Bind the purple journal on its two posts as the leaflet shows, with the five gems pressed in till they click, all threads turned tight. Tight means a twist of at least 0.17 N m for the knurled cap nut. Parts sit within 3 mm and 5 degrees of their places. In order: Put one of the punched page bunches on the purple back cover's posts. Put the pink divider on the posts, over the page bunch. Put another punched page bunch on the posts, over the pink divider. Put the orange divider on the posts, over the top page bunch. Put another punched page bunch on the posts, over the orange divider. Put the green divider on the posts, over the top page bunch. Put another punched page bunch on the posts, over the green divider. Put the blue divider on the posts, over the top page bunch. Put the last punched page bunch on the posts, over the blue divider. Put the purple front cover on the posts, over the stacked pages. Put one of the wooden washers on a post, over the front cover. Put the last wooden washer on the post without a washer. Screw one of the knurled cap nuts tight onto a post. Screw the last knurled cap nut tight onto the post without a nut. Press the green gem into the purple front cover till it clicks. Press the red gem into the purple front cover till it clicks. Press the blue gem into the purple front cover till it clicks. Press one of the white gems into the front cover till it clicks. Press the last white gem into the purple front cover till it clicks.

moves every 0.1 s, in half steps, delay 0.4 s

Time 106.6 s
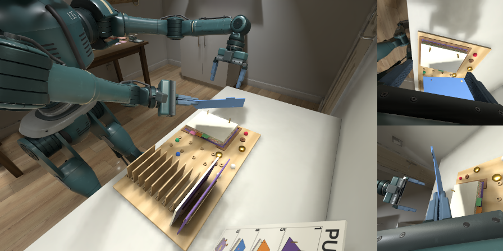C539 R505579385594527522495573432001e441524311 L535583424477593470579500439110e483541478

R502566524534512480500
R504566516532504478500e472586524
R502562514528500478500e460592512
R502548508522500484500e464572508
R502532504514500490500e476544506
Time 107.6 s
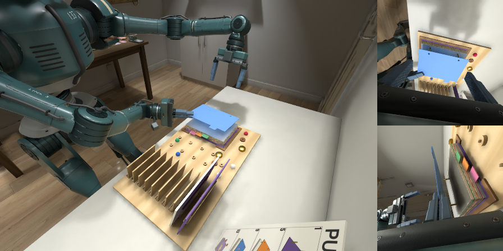C539 R502606402600507494492599491001e436569338 L535583424477593470579500439110e483541478

R500500500
R500500500
R500502498500498498500
R500506498
R500510498
R500510500
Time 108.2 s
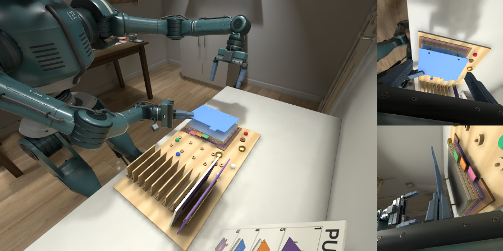C539 R503607402600507495493599491001e436570338 L535583424477593470579500439110e483541478

R500512500
R500514500498500502500
R500516502496500502500e492512502
R500514502496500502500e490516500
R500510500e490514498
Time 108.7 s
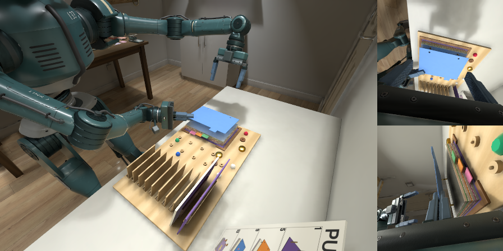C539 R503609401600506496493599491001e435571338 L535583424477593470579500439110e483541478

R500504500498498502500e494508498
hold
hold
hold
R500500502500500500511
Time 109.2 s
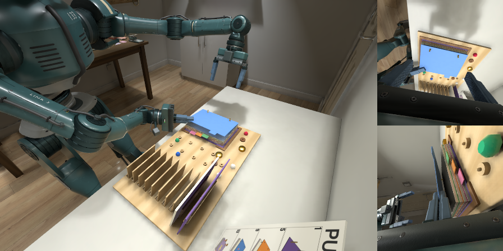C539 R503612401600508495492599489001e433574339 L535583424477593470579500439110e483541478

hold
R500500500
hold
R498500500
R492500500
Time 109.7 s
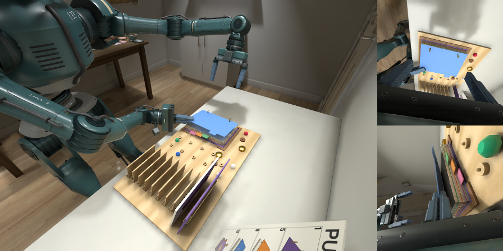C539 R503613402600508495491599488007e433574338 L535583424477593470579500439110e483541478

R482502500
R472500500
R466496500
R464488500498500500500
R474460500494500504500
R494418498488500508500e528456476
